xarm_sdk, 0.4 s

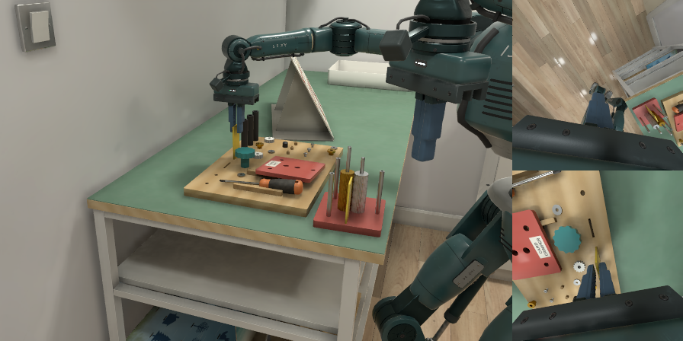R 543 -422 904, 0 0 -100, 88 -47 0, 9. L 389 306 1104, 0 0 -100, 32 -95 0, 0. Base. Camera 673 837 1310, -13 -91 -39, -99 14 1
right.set_servo_cartesian([542.9, -421.8, 904.0, -179.8, 0.1, 61.9])
right.set_gripper_position(68)
left.set_servo_cartesian([389.5, 305.8, 1103.6, -180.0, 0.2, 18.6])
left.set_gripper_position(0)
base.move(0.0, 0.0, 0.0)

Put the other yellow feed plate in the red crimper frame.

right.set_servo_cartesian([542.9, -421.8, 904.2, -179.8, 0.0, 61.9])
right.set_gripper_position(0)
left.set_gripper_position(3)
base.move(-0.1, 0.0, 0.0)
